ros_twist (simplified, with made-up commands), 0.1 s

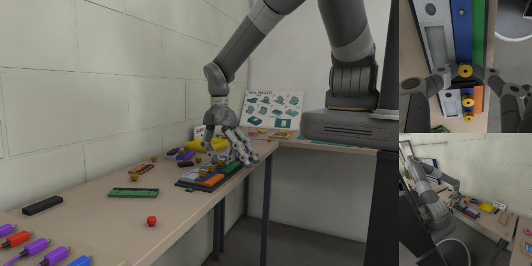R 375 258 853, -5 -1 -100, -99 -11 5, 20, tips 0 -23 176, 30 110 167, 0 20 179, -30 110 168. Base. Camera -129 963 1085, 64 -75 -17, -76 -65 1

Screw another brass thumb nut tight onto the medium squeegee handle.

twist: {linear: {x: 0.000, y: 0.000, z: 0.000}, angular: {x: 0.00, y: 0.00, z: 1.21}}
gripper: {position: 0.022}
thumb: {thumb_x: 0.000, thumb_y: -0.015, thumb_z: 0.000}
index: {index_x: 0.000, index_y: 0.000, index_z: 0.000}
middle: {middle_x: 0.000, middle_y: 0.016, middle_z: 0.001}
ring: {ring_x: 0.000, ring_y: 0.000, ring_z: 0.000}
cmd_vel: {linear: {x: 0.000, y: 0.000}, angular: {z: 0.00}}
